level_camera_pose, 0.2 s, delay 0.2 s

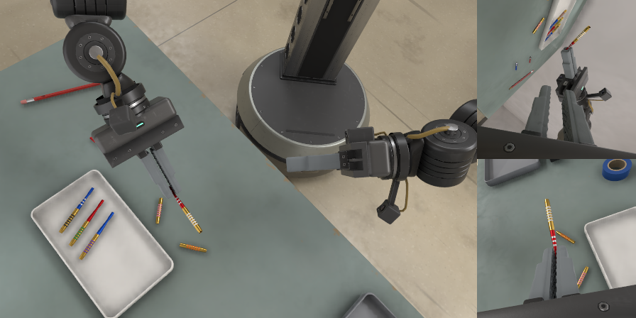R -41 530 195, 46 65 -60, -81 4 -59, 3. L 141 495 225, -97 25 -2, -22 -88 -41, 16. Camera 636, 10 90 42, 99 -11 0
R490633299546565440419504441003 L535624306403525498478412459016

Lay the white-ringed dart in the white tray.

R479634293507573432400504494000 L535624306403525498495470405016
